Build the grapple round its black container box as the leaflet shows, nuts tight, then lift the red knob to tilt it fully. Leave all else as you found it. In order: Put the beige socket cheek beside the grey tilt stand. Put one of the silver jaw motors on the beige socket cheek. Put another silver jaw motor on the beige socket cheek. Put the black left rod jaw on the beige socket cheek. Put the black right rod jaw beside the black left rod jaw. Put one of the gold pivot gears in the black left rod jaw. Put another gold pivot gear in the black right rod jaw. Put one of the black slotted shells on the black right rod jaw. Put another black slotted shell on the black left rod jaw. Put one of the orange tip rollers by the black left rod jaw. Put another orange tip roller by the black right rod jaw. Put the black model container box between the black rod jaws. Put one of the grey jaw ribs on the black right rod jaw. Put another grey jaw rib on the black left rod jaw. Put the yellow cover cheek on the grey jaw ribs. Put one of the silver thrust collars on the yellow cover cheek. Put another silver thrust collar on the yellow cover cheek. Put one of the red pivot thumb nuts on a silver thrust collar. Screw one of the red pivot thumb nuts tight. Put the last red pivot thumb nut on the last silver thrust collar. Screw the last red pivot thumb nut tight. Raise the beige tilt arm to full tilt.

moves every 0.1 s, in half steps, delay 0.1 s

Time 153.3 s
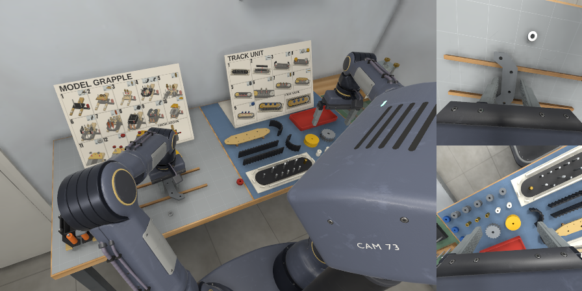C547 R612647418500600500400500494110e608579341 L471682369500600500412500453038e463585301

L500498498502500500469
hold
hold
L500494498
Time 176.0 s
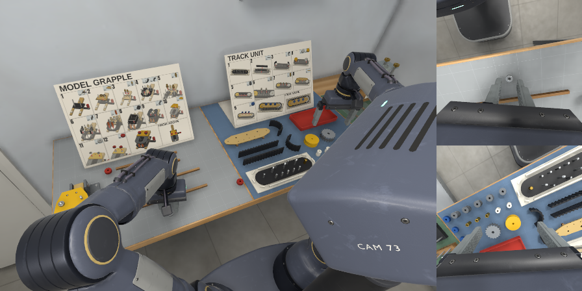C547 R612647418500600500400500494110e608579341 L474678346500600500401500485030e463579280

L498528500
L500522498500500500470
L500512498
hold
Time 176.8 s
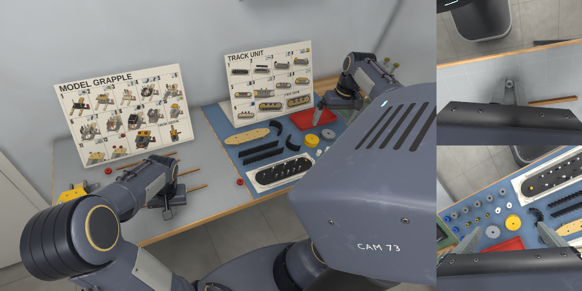C547 R612647418500600500400500494110e608579341 L474684346500600500401500486015e462580283

hold
L498494498
L494474497
L482450496500496500500
L450436495500482500500
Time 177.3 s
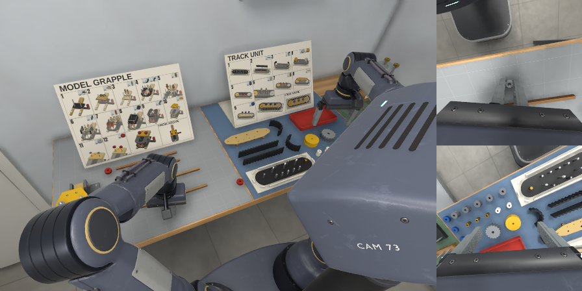C547 R612647418500600500400500494110e608579341 L473680346500600500401500485015e463579279

L416434494500466500500
L396434494500458500500
L390438493500458500500
L388438493500458500500
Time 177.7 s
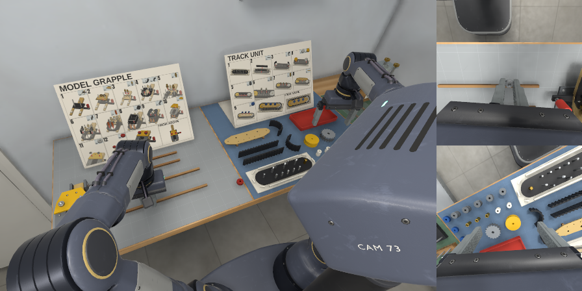C547 R612647418500600500400500494110e608579341 L454665345500600500408500460015e464578272

L392438491500458500500
L392438491498458502500
L392442493498460502500
L396458494500462500500
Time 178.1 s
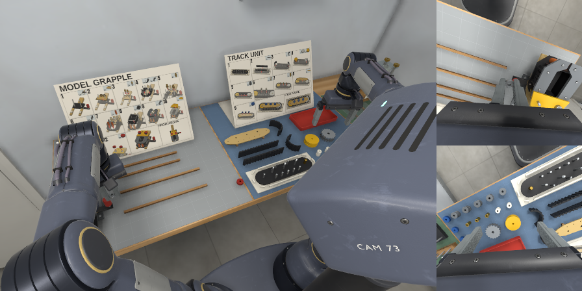C547 R612647418500600500400500494110e608579341 L430652344500600500425500433015e462579274

L410482493500466500500e470516523
L444512494500478502500
L482534498
L500524498
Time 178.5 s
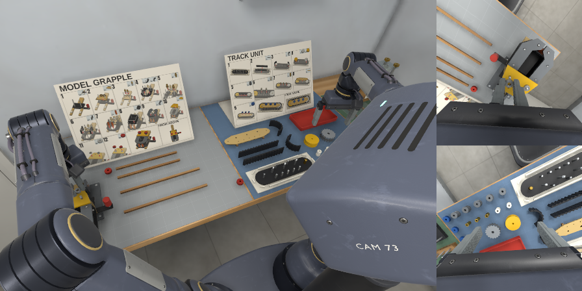C547 R612647418500600500400500494110e608579341 L414651343500600499440500420015e457582278

L502508498
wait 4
L502498498
hold
hold
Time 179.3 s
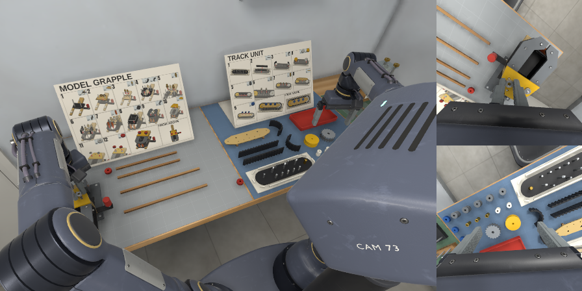C547 R612647418500600500400500494110e608579341 L414652343500600500440500420015e457582278

L502502498
L502504498
L500508498
L500512498
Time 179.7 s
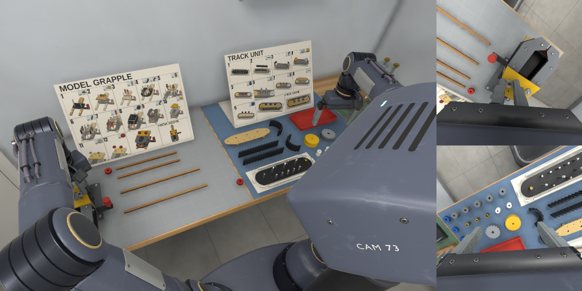C547 R612647418500600500400500494110e608579341 L415654343500600500440500420015e457582278

L500508498
hold
L502500498
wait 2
L502504498
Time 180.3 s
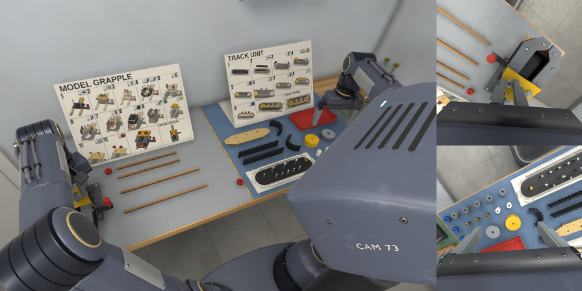C547 R612647418500600500400500494110e608579341 L414655343500600500440500420015e457582278

L502508498
L502512498
L502510498
L502506498
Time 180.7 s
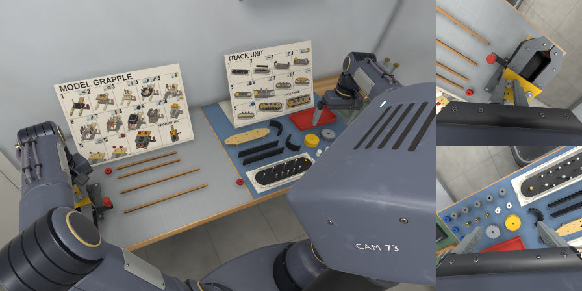C547 R612647418500600500400500494110e608579341 L414657343500600500440500420015e456582278

hold
hold
L502500498500500500510
L502500498500500500507
hold
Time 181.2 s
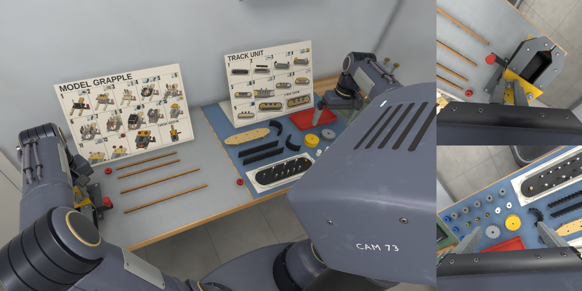C547 R612647418500600500400500494110e608579341 L415657343500600500440499420022e456582278

hold
L500496498
L500476498
L504454500502500500515
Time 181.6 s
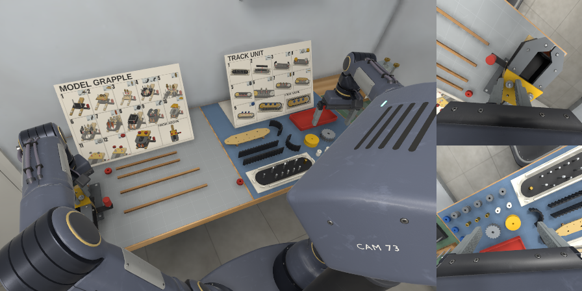C547 R612647418500600500400500494110e608579341 L415654343500600500440500420022e457582278

L531450507502508500500
L563458516500516500500
L588484523498522500500
L602512528500526500500
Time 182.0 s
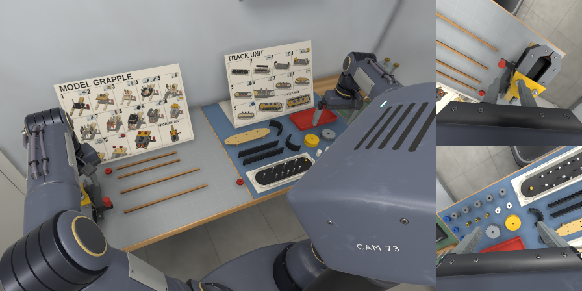C547 R612647418500600500400500494110e608579341 L427648346500600500432500427037e460580276

L609522531500528500500
L612522529500528500500
L611524531500528498500
L609524531500528498500
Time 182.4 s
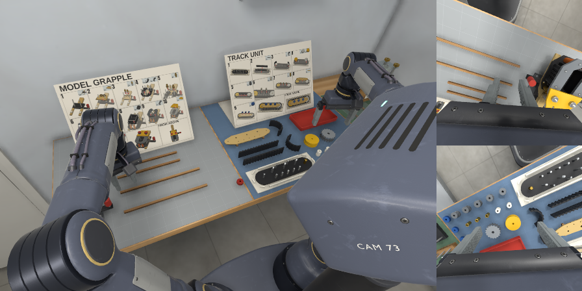C547 R612647418500600500400500494110e608579341 L451653354500600500418500443037e463579278

L608524529500528498500
L610524529500528500500
L610524529500528500500
L611524531502528498500
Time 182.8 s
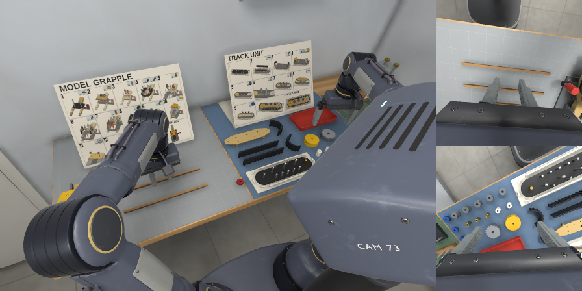C547 R612647418500600500400500494110e608579341 L475659361499600499408499462037e463580286

L609524531502528498500
L609522531500528498500e511516569
L607522531500526500500e517518574
L609524531500528500500e526520577
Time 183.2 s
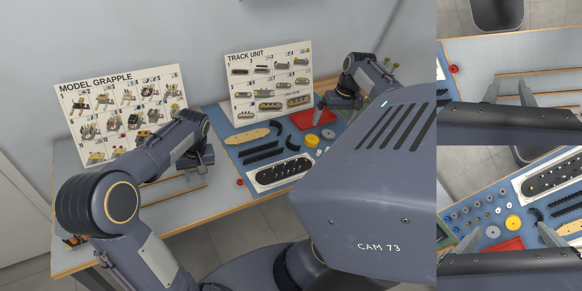C547 R612647418500600500400500494110e608579341 L500664368499600499402499482037e466583301

L610522529502528498500
L610524529502528498500
L606526529500528498500
L594528525500526500500
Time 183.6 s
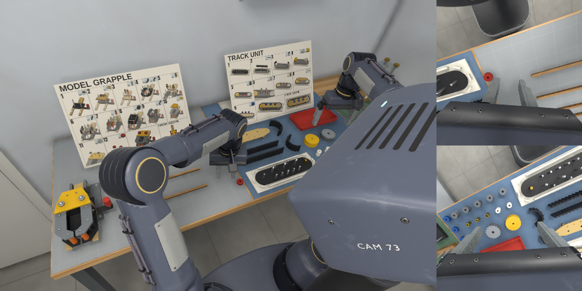C547 R612647418500600500400500494110e608579340 L527671376500600499400500506037e476588318

L561536516502516500500
L527540507502506498500
L506526501
hold
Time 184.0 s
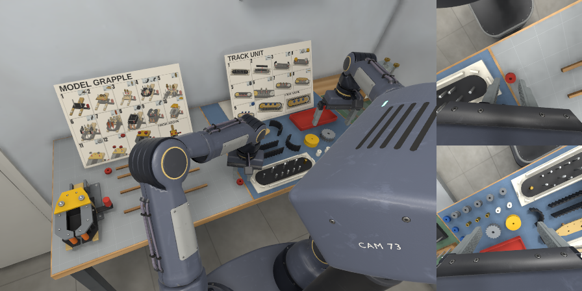C547 R612647418500600500400500494110e608579340 L533677378500600500401500511037e481592325

L498498498500500500500
L498498498
L498502498
L496512498
L494524497
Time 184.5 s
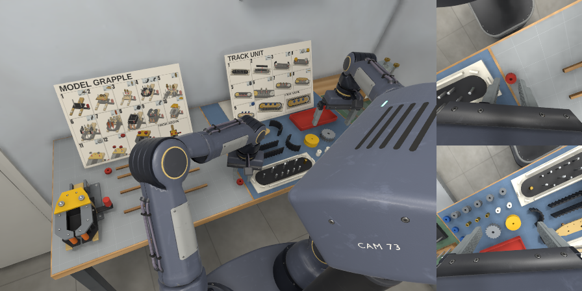C547 R612647418500600500400500494110e608579340 L533678378500600500401500512037e481592325

L496528498
L498522498500500500463
L498512498
hold
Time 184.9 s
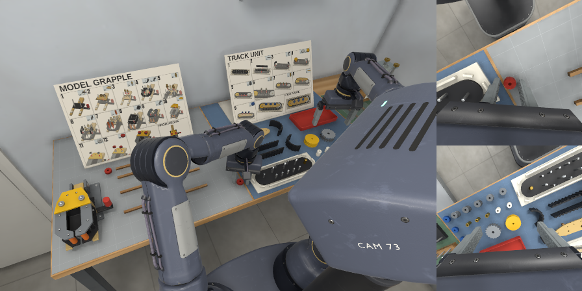C547 R612647418500600500400500494110e608579340 L532683378500600500401500511036e482593327

hold
hold
hold
L498494496
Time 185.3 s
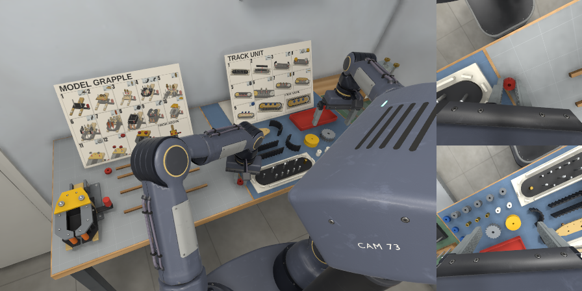C547 R612647418500600500400500494110e608579340 L532683378500600500401500511022e482593327

L494476495
L483456492500498500500
L451452483500486500500e464478460
L418456474500474500500
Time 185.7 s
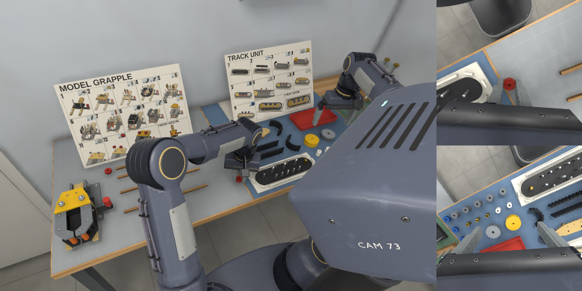C547 R612647418500600500400500494110e608579340 L527676376500600500400500507022e478590321

L397464468500470500500
L391468465500468500500
L393472463500468500500
L391470463500468500500
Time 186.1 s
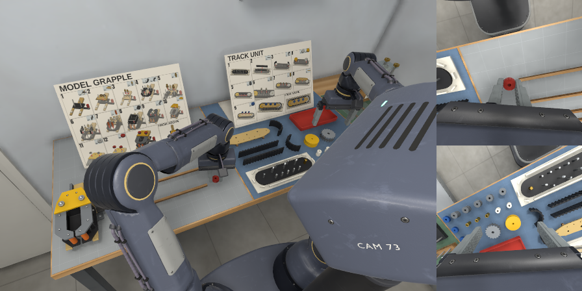C547 R612647418500600500400500494110e608579341 L501668368500600501402501480022e468584304

L389470465498468502500
L391470465498468502500
L389470465500468500500
L389470463500468500500
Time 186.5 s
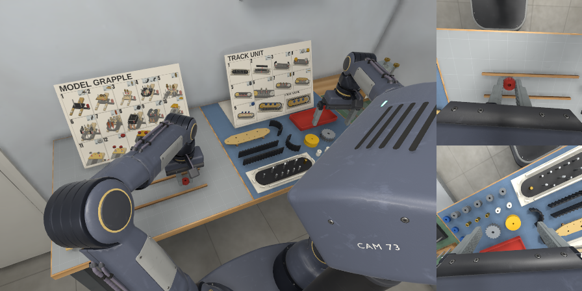C547 R612647418500600500400500494110e608579341 L480662362500600500409500459022e463580288

L389470465500468502500
L391472465500468502500
L391472465500468500500
L389470465500468500500
